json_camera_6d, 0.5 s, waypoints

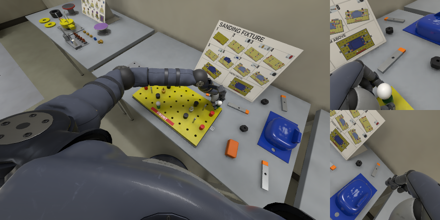R 549 75 257, 0 48 88, 43 -79 43, 96, tips 15 -12 123, 21 106 124, 4 106 125, -13 107 122, -28 104 102. L 282 -23 606, 22 77 60, -87 43 -23, 6, tips 15 -32 124, 15 -61 125, 6 -45 63, -10 -43 55, -22 -42 51. Base. Head 21 61. Camera 580, 0 -48 -88
{"right": {"position": [0.549, 0.075, 0.257], "rotation": [-0.903, -0.377, 0.207, 0.430, -0.792, 0.433], "gripper": 0.096, "thumb": [0.015, -0.012, 0.123], "index": [0.021, 0.106, 0.124], "middle": [0.004, 0.106, 0.125], "ring": [-0.013, 0.107, 0.122], "little": [-0.028, 0.104, 0.102]}, "left": {"position": [0.282, -0.023, 0.606], "rotation": [0.437, 0.474, -0.765, -0.873, 0.428, -0.234], "gripper": 0.006, "thumb": [0.015, -0.032, 0.124], "index": [0.015, -0.061, 0.125], "middle": [0.006, -0.045, 0.063], "ring": [-0.010, -0.043, 0.055], "little": [-0.022, -0.042, 0.051]}, "base": [0.000, 0.000, 0.000], "head": [0.364, 1.068]}

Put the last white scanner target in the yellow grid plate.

{"right": {"position": [0.549, 0.075, 0.257], "rotation": [-0.903, -0.378, 0.207, 0.431, -0.792, 0.433], "gripper": 0.096, "thumb": [0.015, -0.012, 0.123], "index": [0.021, 0.106, 0.124], "middle": [0.004, 0.106, 0.125], "ring": [-0.013, 0.107, 0.122], "little": [-0.028, 0.104, 0.102]}, "left": {"position": [0.283, -0.021, 0.612], "rotation": [0.438, 0.473, -0.764, -0.872, 0.429, -0.234], "gripper": 0.000, "thumb": [0.017, -0.046, 0.120], "index": [0.017, -0.049, 0.121], "middle": [0.006, -0.044, 0.063], "ring": [-0.011, -0.043, 0.056], "little": [-0.022, -0.042, 0.051]}, "base": [0.000, 0.000, 0.000], "head": [0.364, 1.068]}
